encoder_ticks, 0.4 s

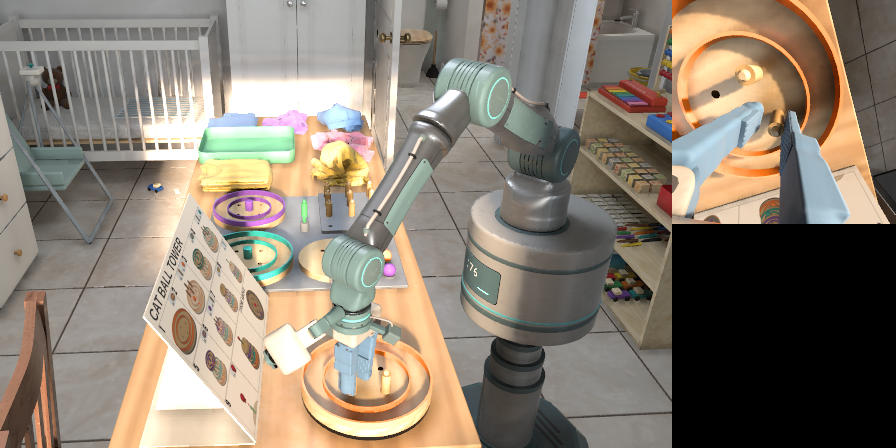R joints -26 53 76 0 50 86, 632 298 50, 1 0 -100, 86 51 1, 27. Torso joints 170. Base. Camera 977 1077 823, -33 -82 -47, -93 37 1
1747,2655,2909,2045,2618,3025,27,170,0,0,2048

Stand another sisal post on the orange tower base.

1747,2627,2903,2045,2652,3026,30,170,0,0,2048
